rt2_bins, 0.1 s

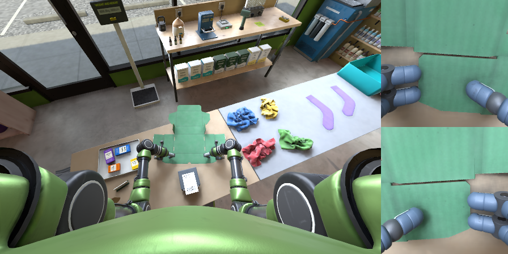R 375 -161 803, 0 7 -100, 1 -100 -7, 41, tips 0 -29 129, 12 30 131, -12 30 131. L 372 178 803, 0 -7 -100, 1 -100 7, 42, tips 0 29 130, 12 -30 131, -12 -30 131. Base. Head 0 60. Camera 98 0 1735, 50 0 -87, 0 -100 0

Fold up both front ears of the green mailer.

0 128 130 135 136 128 128 175 128 128 128 128 128 128 128 128 128 128 126 135 119 126 128 174 128 128 128 128 128 128 128 129 128 128 128 128 128 128
